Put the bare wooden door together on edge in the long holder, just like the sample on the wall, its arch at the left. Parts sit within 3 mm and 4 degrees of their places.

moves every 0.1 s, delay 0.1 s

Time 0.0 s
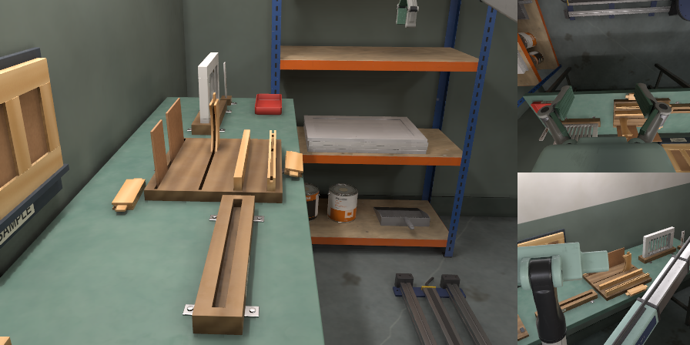C522 R603532599500600500497500400096e609482576

hold
B500498502
B500494506
B500488512
B500482519
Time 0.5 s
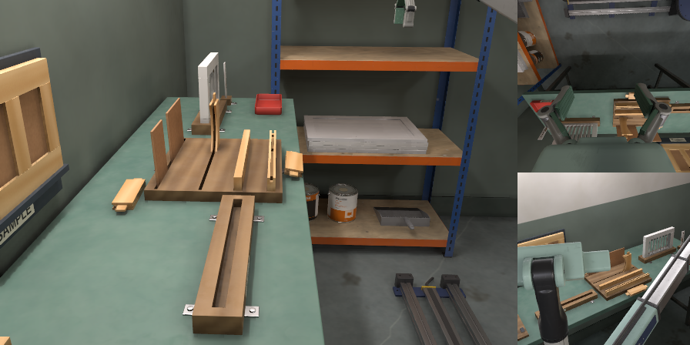C522 R599531600500600500499500400096e606482577

B499476525
B499469530
B498463536
B496458541
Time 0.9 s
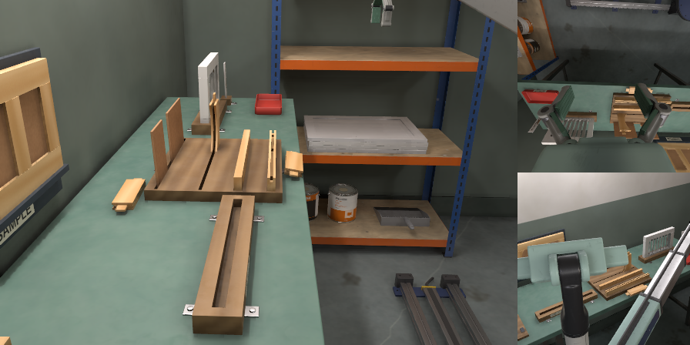C522 R580532605500600500508500400096e589482583

B495453545
B493449550
B490444554
B487440557
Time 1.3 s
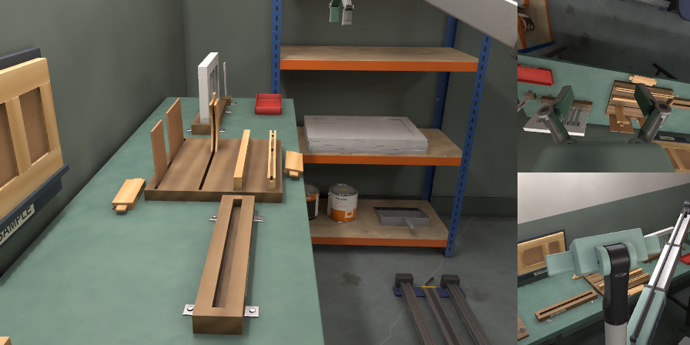C522 R551531611500600500523500403096e563482590

B483437559
B479436562
B476435564
B473434565
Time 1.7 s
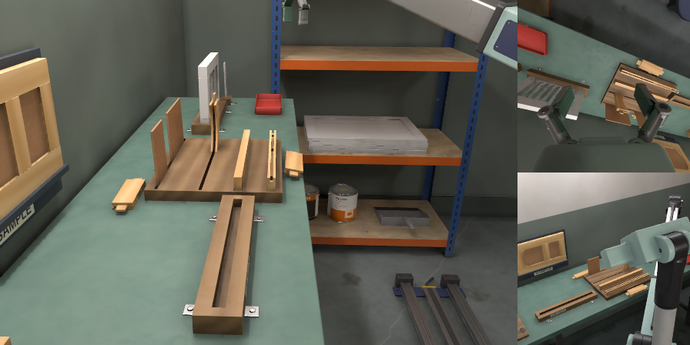C522 R518531613500600500541500409096e534482595

B469435565
B465437564
B463440563
B462443563
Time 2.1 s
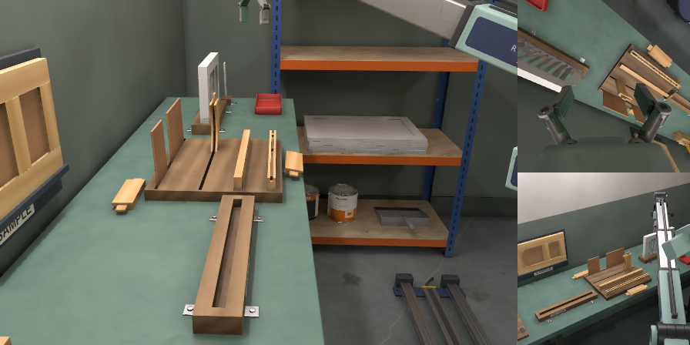C522 R491532610500600500558500418096e509482596

B461447561
B460452558
B460457555
B462462551
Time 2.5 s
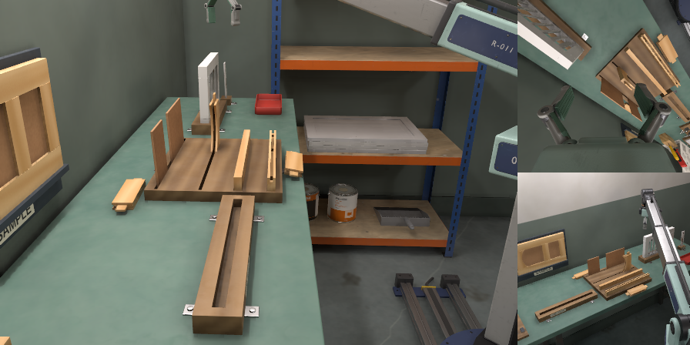C522 R471532602500600500571500430096e492482591

B464467547
B467472543
B470476538
B474481532
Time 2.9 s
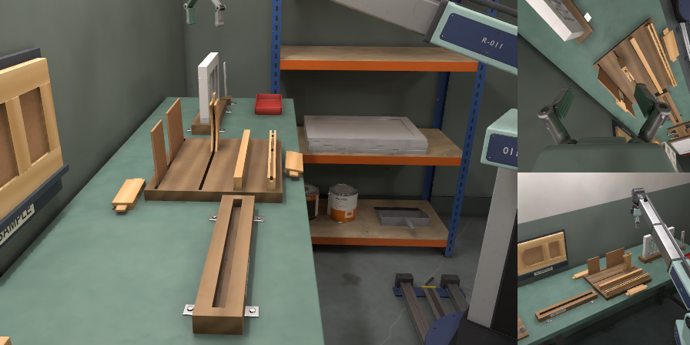C522 R461532593500600500580500440096e484482585

B478485527
B483489521
B488492515
B493495508
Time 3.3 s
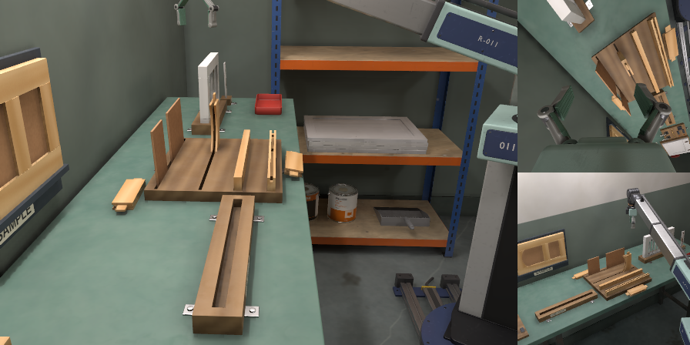C522 R458532588500600500584500446096e481482581

hold
hold
hold
hold
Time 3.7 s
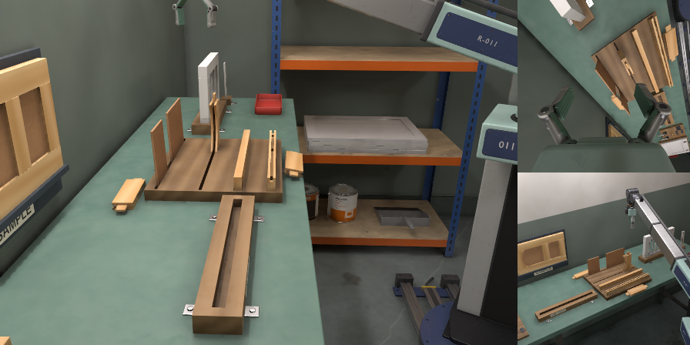C522 R458532587500600500584500446096e481482581

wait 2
R508510493500498500495
R517521485500495500489
R527533476500492500500
R534540470500490500487
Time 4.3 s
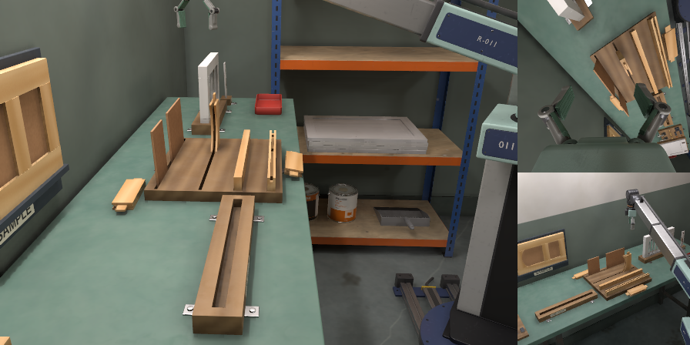C522 R461535585500600500586500449085e485487578

R538544467500489500500
R539546466500488500493
R539547466500488500500
R539547466500488500494
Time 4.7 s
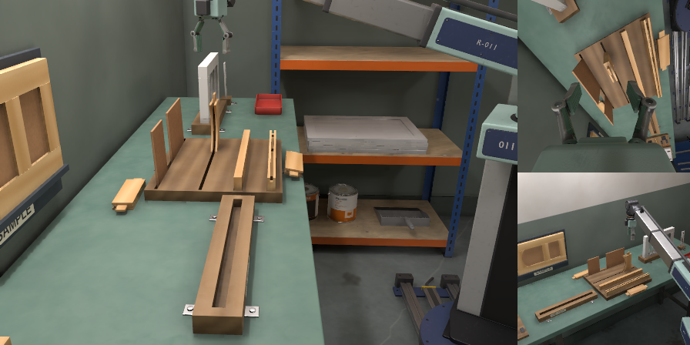C522 R473549575500600500591500459071e498501568

R539547466500488500500
R540547466500488500493
R539547465500488500500
R540547465500489500494
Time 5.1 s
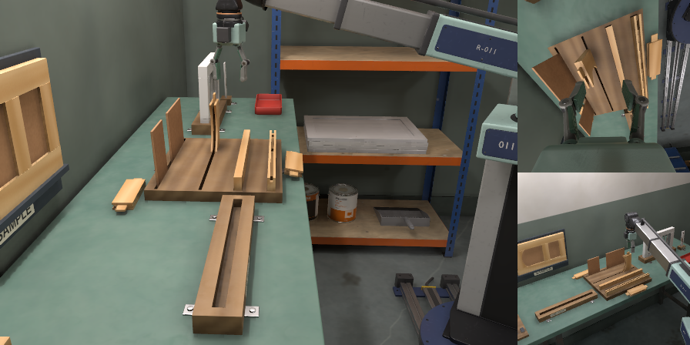C522 R485565564500600500596500472058e511514558

R539547466500489500500
R540547465500488500493
R539547466500488500500
R539546466499488500496
